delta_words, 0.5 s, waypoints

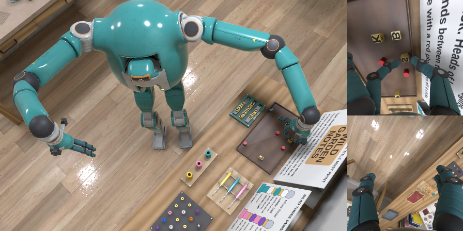R -500 1022 383, 0 100 0, 100 0 0, 126, tips 0 -75 146, 12 74 147, -12 74 147. L 379 1316 521, -4 100 4, 60 5 -80, 65, tips 0 21 145, 12 -104 128, -12 -19 147. Base. Camera 1361, -11 89 45, 99 12 0

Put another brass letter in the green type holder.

R right 0 L down 13 away 1 close 1t500500500i500500501m500500500 B500500500
